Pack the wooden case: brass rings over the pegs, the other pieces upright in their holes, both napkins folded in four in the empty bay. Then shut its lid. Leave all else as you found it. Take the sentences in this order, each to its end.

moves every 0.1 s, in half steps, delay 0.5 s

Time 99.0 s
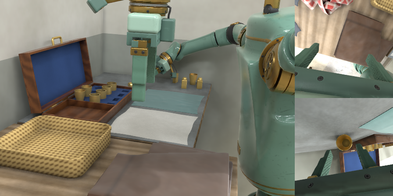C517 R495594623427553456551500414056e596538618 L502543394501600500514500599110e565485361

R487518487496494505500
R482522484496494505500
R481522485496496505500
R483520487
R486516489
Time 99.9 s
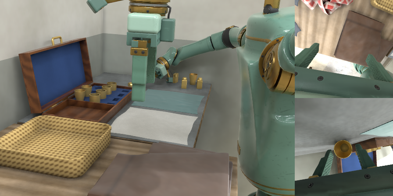C517 R491599620427548452555499416053e591544618 L502543394501600500514500599110e565485361

hold
hold
hold
R502498501
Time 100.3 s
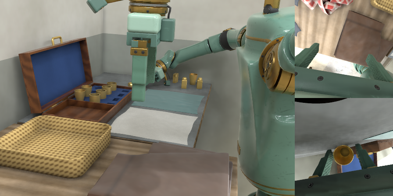C517 R489601618427548452555499416053e589545617 L502543394501600500514500599110e565485361

hold
R502500501
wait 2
R500498500500500500497
hold
R500498500502500501497
R501500498502500501497
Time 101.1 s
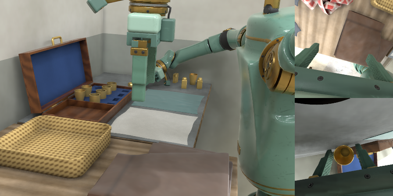C517 R489601619427548452555500416053e589545617 L502543394501600500514500599110e565485361

R503500500500500500497
R502498501500500500497
R500498500500500500497
R500498500500500500497
R501500498500500500497
